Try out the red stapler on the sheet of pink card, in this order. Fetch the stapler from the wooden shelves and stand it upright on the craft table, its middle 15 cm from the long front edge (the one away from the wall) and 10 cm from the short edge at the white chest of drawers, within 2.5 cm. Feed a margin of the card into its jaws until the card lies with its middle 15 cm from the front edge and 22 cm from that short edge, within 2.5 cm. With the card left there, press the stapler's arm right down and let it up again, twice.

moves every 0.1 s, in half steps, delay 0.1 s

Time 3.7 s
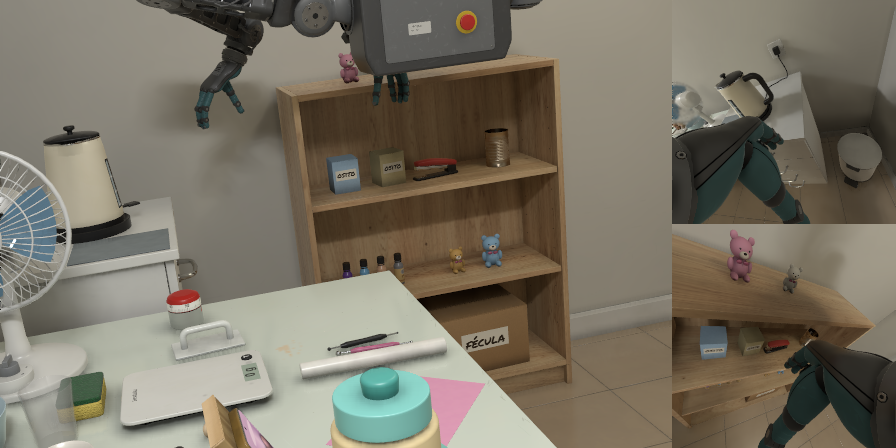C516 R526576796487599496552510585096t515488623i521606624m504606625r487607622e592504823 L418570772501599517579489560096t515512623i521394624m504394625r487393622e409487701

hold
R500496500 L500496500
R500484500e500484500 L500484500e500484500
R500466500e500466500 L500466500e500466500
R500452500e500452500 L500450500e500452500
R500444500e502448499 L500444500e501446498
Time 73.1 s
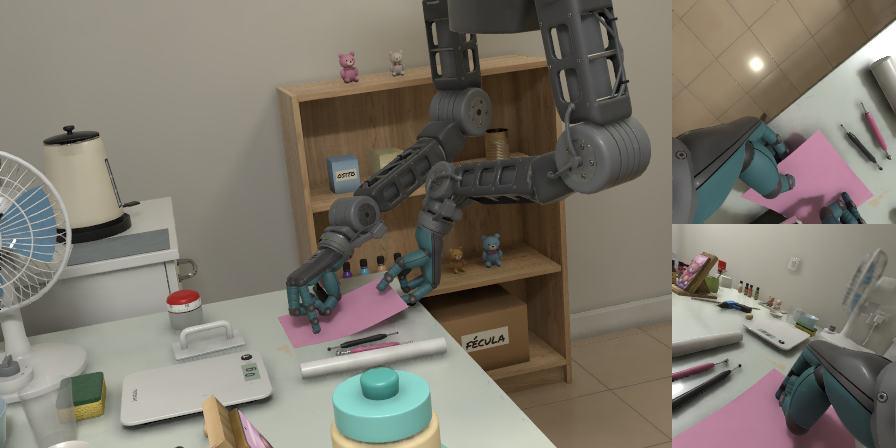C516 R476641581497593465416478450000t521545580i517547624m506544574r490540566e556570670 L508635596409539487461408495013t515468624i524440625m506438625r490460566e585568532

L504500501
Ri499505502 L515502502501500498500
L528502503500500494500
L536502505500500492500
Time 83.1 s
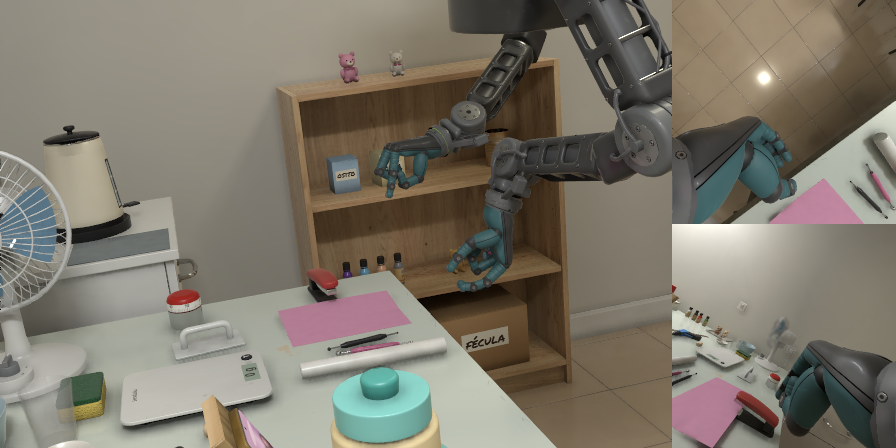C516 R515598634451581467422443476000t521544580i517547624m506544574r490540566e607525714 L540628591412546487455411493025t515473624i524433625m507433625r490460566e603560520

hold
hold
hold
hold
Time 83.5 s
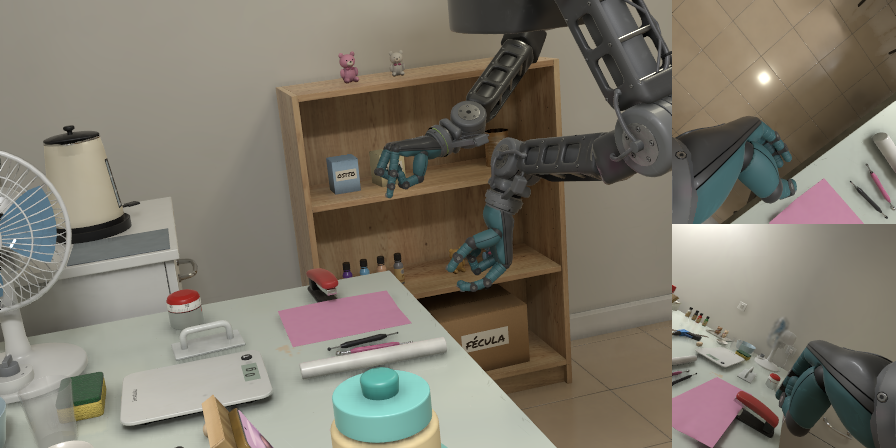C516 R515598634451581467422443476000t521544580i517547624m506544574r490540566e607525714 L540628591412546487455411493025t515473624i524433625m507433625r490460566e603560520

done
